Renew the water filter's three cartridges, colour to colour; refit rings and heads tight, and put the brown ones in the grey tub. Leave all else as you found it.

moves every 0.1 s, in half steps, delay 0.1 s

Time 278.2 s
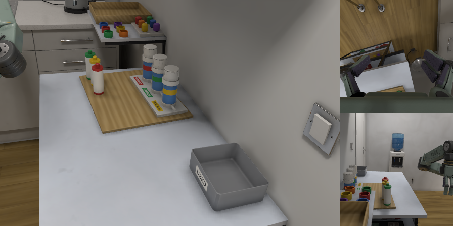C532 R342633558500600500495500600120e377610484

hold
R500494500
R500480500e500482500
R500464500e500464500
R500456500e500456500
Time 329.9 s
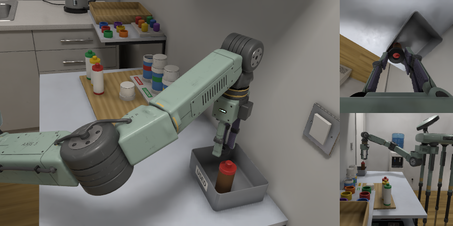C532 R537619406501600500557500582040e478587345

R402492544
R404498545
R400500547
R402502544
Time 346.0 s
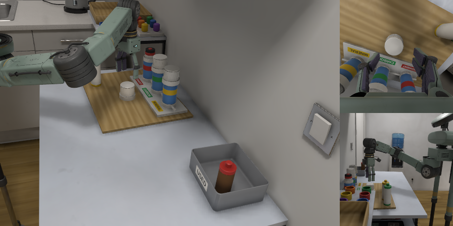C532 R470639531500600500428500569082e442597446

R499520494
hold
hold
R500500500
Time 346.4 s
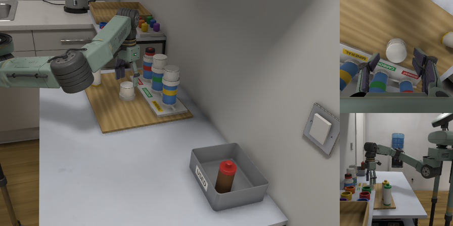C532 R470643530500600500426500567082e442598446

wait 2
R499520503
R499538503500498500500
R498544501
R500538500
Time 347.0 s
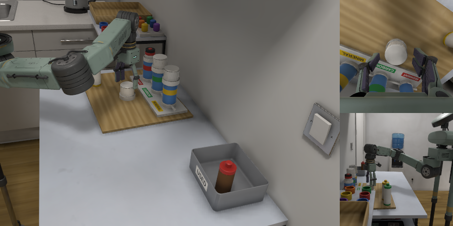C532 R470648530500600500425500566082e442601445

R500530500
R500518500
R500510500
hold
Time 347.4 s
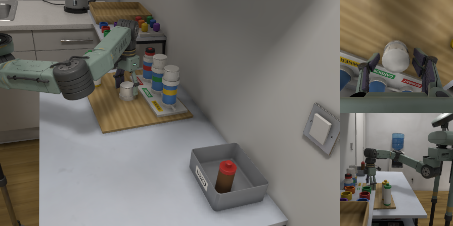C532 R470654530500600500425500566082e443604445

R500500500
hold
R500498500500500500466
hold
R500500500
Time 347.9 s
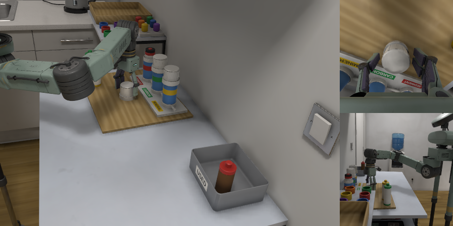C532 R470654530500600500425500566078e443604445

hold
hold
hold
hold
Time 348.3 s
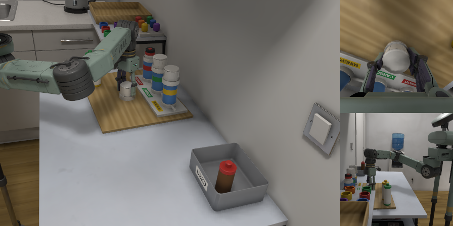C532 R470654530500600500425500566057e443604445

hold
R500498500
R496482502
R492460501
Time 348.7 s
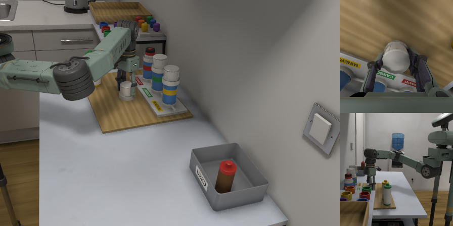C532 R470652530500600500425500566056e443603445

R482436503
R475420508
R485410522
R503406532
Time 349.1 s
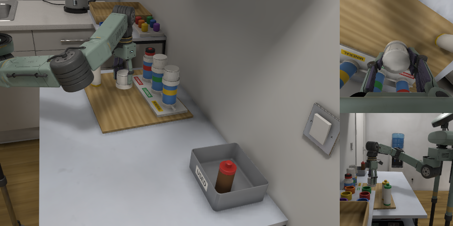C532 R466636532501600500425500566056e442595447

R520410541
R532420549
R542430558
R549438564
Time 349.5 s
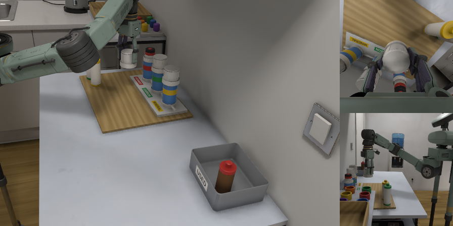C532 R472618543499600500425500566056e444586462

R552452569
R556462574
R557474578
R553486573
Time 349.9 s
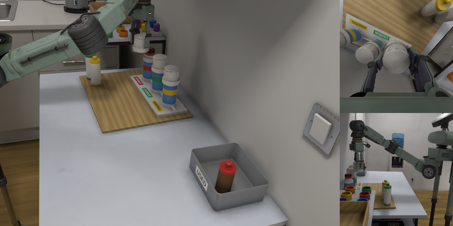C532 R485608561499600500425499566056e446582484

R540502557
R527514536
R514514518
R506508504
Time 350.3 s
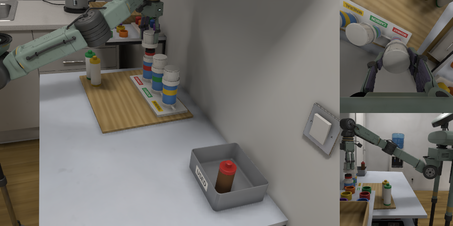C532 R490610568500600500425500566056e446583496

R502504499
hold
hold
hold
R500508500
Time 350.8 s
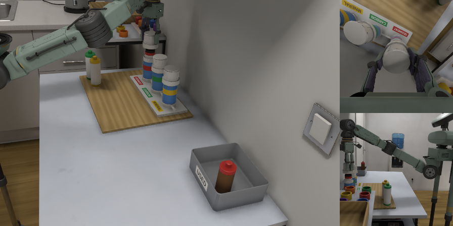C532 R490611568500600500425500566056e446583496

R500518500
R500530500
R500538500
R499542498
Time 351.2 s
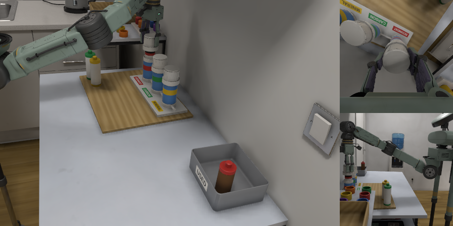C532 R490615568500600500425500566056e448586494

R500538500
R500530500
R500520500500508500500
R500510500500546500500
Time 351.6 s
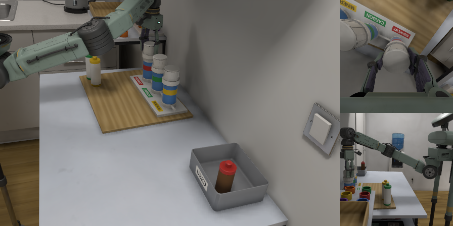C532 R490623568500600500426500567056e449589492

R500506500500586500500
R500506500500604500500e494484496
R500506500501608502500
R500506500501608502500
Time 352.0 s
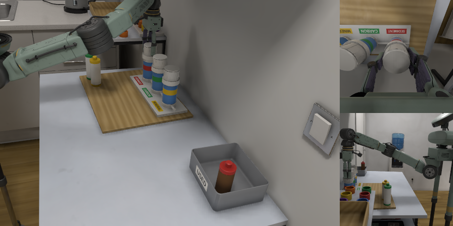C532 R490623568500600500478500598056e448586491

R500506500500612500500
R500506500500612500500
R500506500500612500500
R500506500500612500500
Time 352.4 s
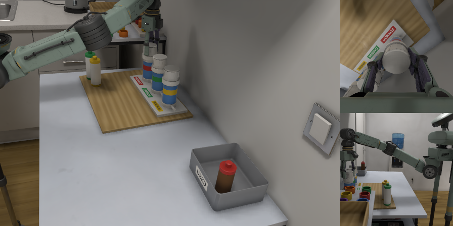C532 R490623568500600500565500576056e447583491

R500506500500608500500
R500506500500610500500e497496499
R500506500500610500500
R500506500500612500500
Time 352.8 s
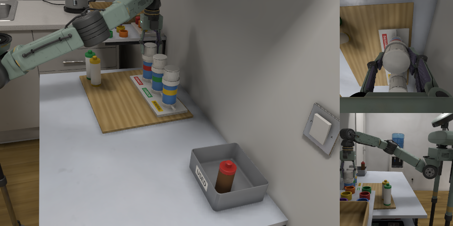C532 R490623568500600500599500516056e446581491

R500506500500610500500e504506498
R500506500500610500500
R500506500500608500500
R500506500500610500500e502504499
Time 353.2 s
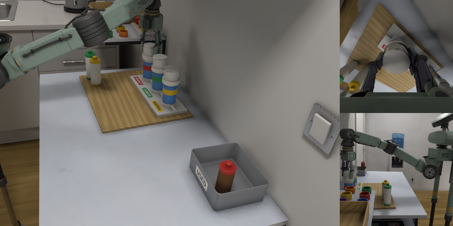C532 R490623568500600500578500438056e445580491

R500506500500608500500
R500506500501610502500
R500506500501610502500e504508498
R500506500500608500500
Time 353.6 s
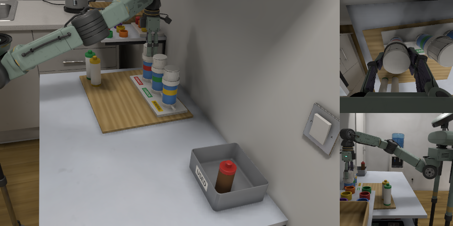C532 R490624568500600500499500400056e446581491

R500506500500610500500
R500506500501612502500e504506498
R500506500501610502500
R500506500500610500500e501500497
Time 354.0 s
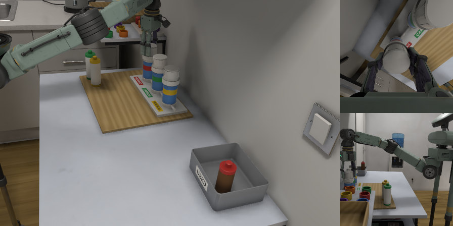C532 R490624568500600500427500432056e446581491

R500506500500610500500e504508498
R500506500500612500500
R500506500500604500500e499498498
R500506500500566500500
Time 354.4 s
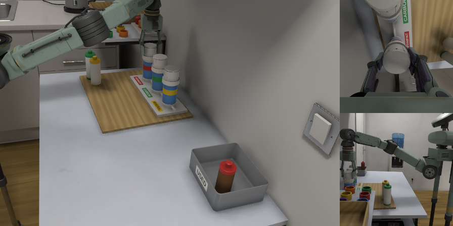C532 R490624568500600500400500497056e445581491

hold
R500504500500504500500
hold
R500506500500500500512
